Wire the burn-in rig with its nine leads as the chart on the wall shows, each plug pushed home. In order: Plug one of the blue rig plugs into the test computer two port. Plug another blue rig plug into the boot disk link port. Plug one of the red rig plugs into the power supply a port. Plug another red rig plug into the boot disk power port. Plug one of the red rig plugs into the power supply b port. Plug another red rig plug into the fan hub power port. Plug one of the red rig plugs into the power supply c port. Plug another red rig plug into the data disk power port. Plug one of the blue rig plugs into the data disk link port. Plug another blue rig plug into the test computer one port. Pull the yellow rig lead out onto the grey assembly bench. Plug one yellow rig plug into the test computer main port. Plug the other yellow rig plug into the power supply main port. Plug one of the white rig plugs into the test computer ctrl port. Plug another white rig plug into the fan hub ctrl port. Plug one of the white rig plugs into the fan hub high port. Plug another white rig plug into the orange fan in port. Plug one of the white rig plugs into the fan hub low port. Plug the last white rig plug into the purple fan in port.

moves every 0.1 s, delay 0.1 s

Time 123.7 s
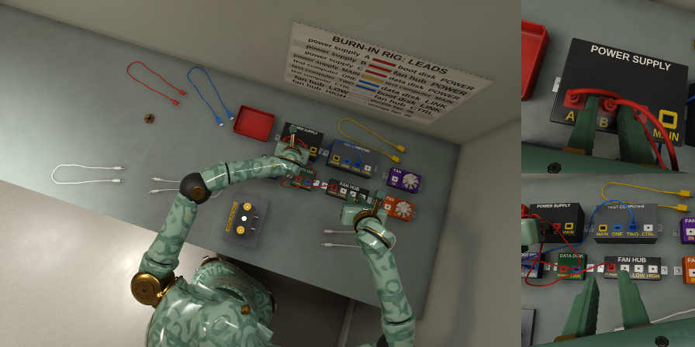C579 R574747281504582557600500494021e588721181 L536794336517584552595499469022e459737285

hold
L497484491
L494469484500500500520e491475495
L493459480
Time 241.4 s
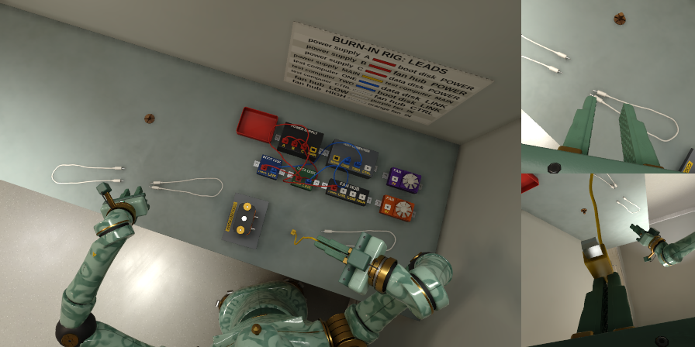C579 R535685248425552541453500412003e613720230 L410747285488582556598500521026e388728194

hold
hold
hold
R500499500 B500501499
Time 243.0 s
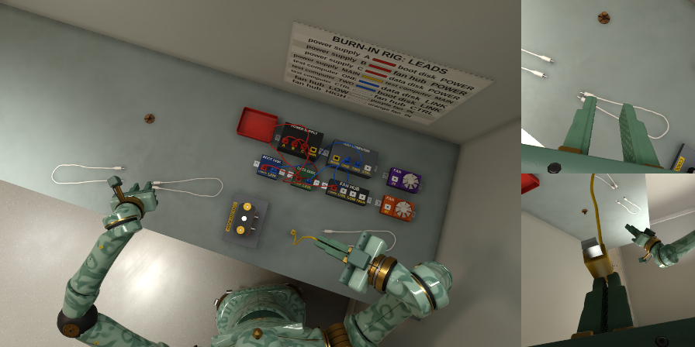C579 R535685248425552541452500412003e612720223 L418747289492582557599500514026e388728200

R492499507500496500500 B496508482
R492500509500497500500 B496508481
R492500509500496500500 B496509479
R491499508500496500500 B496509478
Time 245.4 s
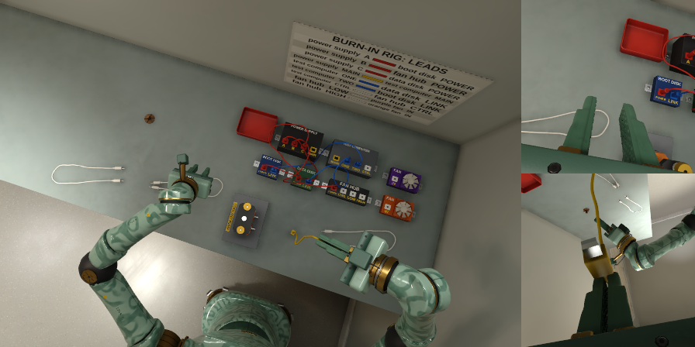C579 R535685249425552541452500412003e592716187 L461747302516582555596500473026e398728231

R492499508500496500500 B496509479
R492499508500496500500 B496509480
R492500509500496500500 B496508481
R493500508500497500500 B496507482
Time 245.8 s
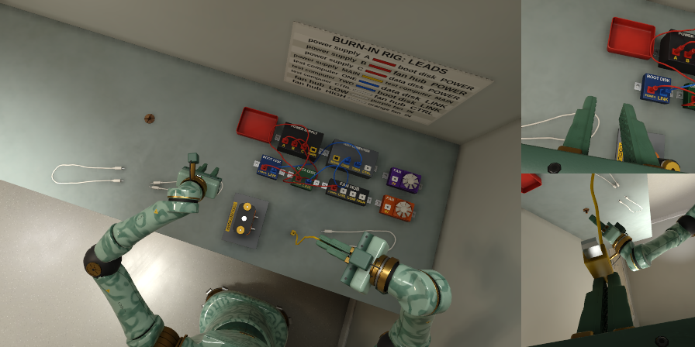C579 R535685249425552541452500412003e586715183 L468747302519582554595500467026e401728236

R494499506501497500500 B496507484
R494499506501497500500 B497506485
R493499506500498500500 B497506486
R494499505500498500500 B497505487
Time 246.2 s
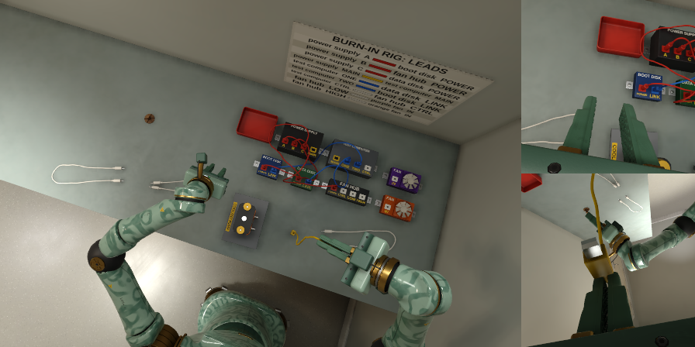C579 R535685249425552541452500412003e581713180 L473747302521582553593500463026e403728239

R496499504500498500500 B497505488
R496499503500498500500 B498504490
R497500503500498500500 B498504491
R497500503 B499503493
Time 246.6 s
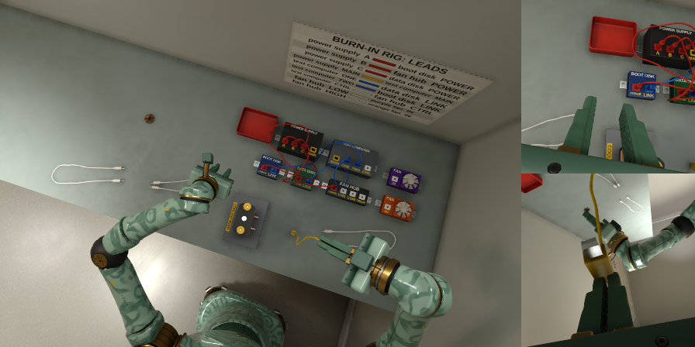C579 R535685249425552541452500412003e576711178 L477747302523582553592500460026e405728241

R497499502 B499503494
R498499501500499500500 B499502496
R499499501 B499501497
hold
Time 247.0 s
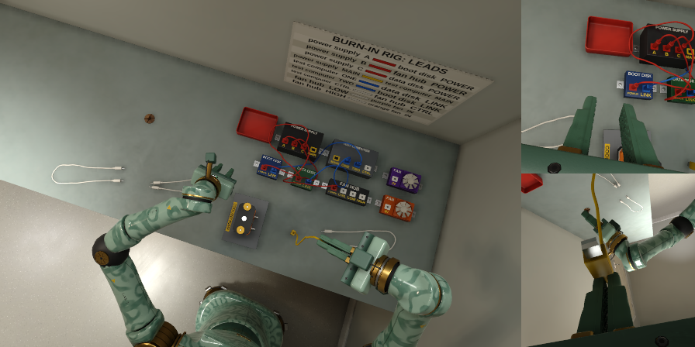C579 R535685249425552541452500412003e572710177 L479747302524582552591500459026e406728242

hold
hold
hold
hold
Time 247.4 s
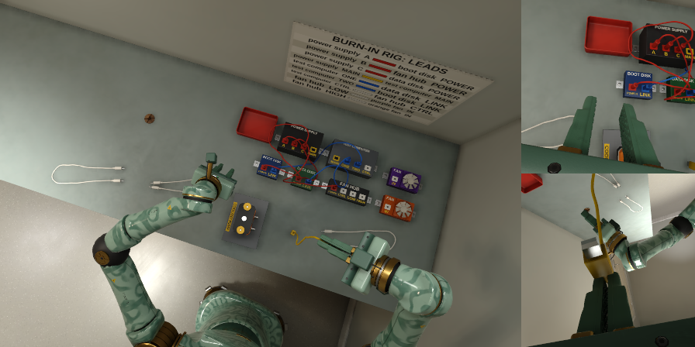C579 R536685249425552541452500413003e571710177 L479747302524582552591500458026e406728242

hold
hold
hold
hold
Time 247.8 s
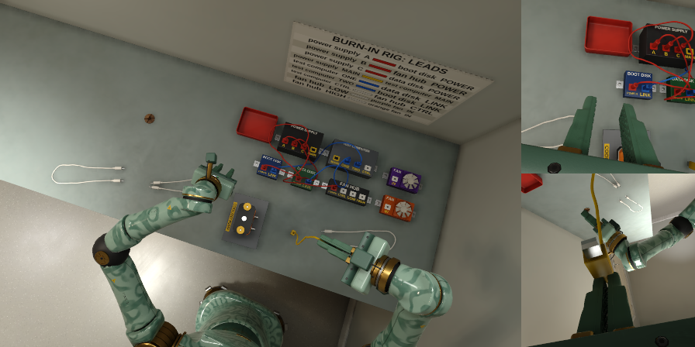C579 R536685249425552541452500412003e572710177 L479747302524582552591500458026e406728242

hold
hold
R507502493500499499500
R516506487
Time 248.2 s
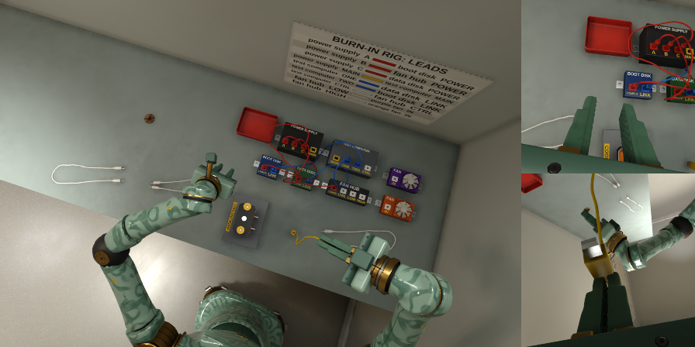C579 R536685249425552541452500412003e572710177 L479747302524582552591500458026e406728242

R527513481499499499500
R532519479498499498500
R533524479
R532527481498500497500
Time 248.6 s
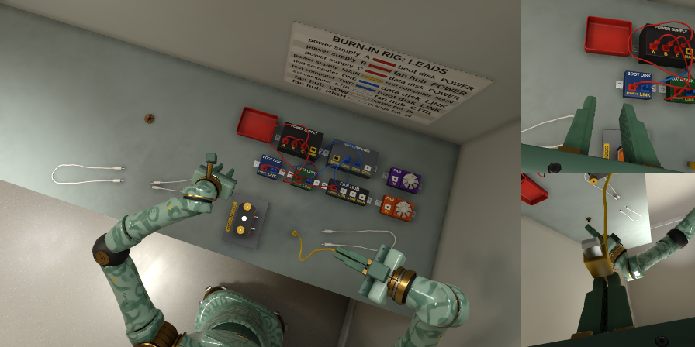C579 R547691242426554540453500412003e584715173 L479747302524582552591500458026e406728242

R532530484498499497500
R531531488498498497500
R528534490498496497500
R526536492498494497500
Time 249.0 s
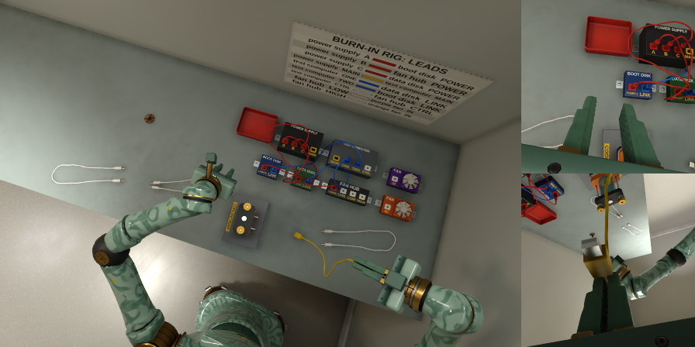C579 R560704236427557538454500411003e597725166 L479747302524582552591500458026e406728242

R525537493498493497500
R524538493498492496500
R522539493499492496500
R521540494499491496500
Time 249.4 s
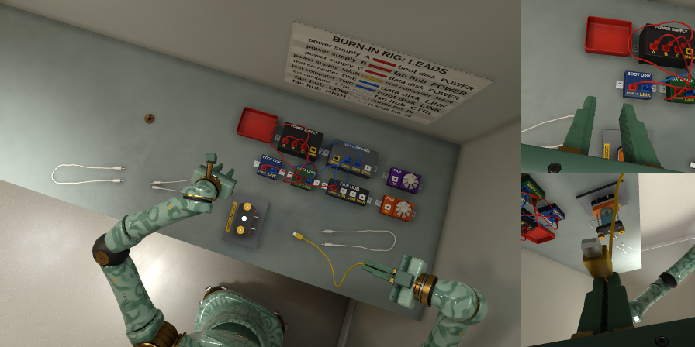C579 R571719233427561529463500407003e604732162 L479747302524582552591500458026e406728242

R522540495498491496500
R521540495498491496500
R520540494499491496500
R520541493499490496500
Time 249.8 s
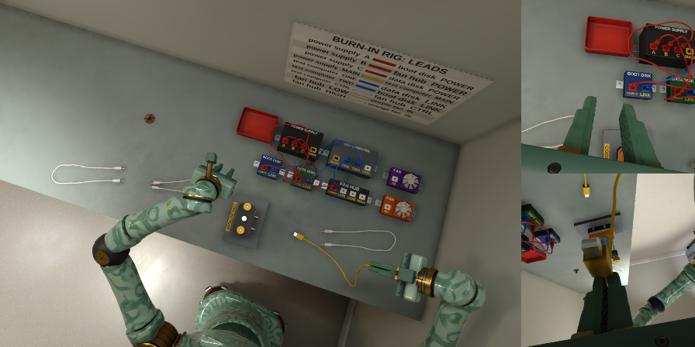C579 R579736232427566518475500403003e607738161 L479747302524582552591500458026e406728242

R521541493499490496500
R520541494499491495500
R520541493500492495500
R520540492500492495500
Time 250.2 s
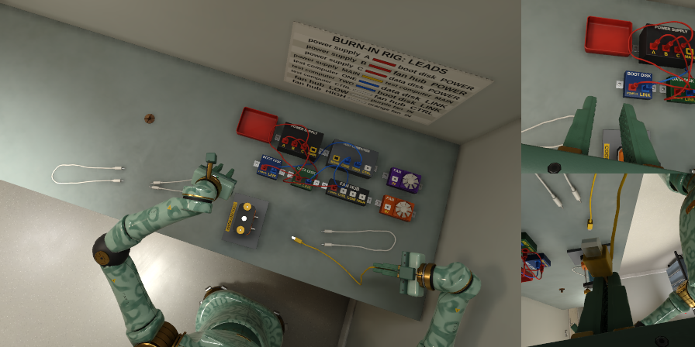C579 R589756229429570507490500400003e609743160 L479747302524582552591500458026e406728242

R521540491499492494500
R520541491499492494500
R520541491500492493500
R520541491500492493500
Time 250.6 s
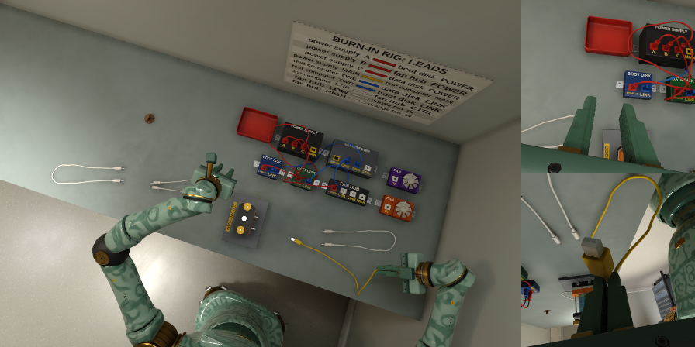C579 R597771226434575500500500400003e610746159 L479747302524582552591500458026e406728242

R519541490500492493500
R518541490501493492500
R518542490501493492500
R518541490501493492500
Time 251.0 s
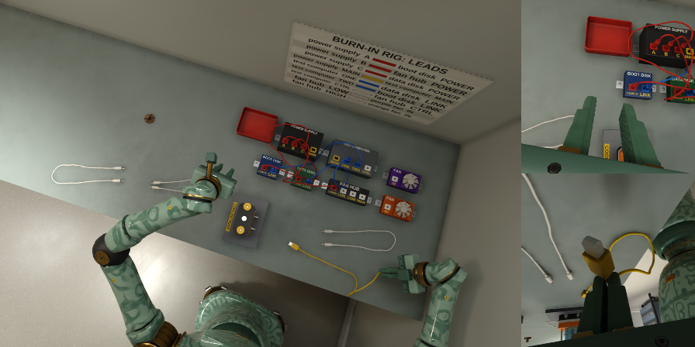C579 R605788223442581494511500401003e611751158 L479747302524582552591500458026e406728242

R516539491501493492500
R514534491501494493500
R512527492501495494500
R509522494501496495500
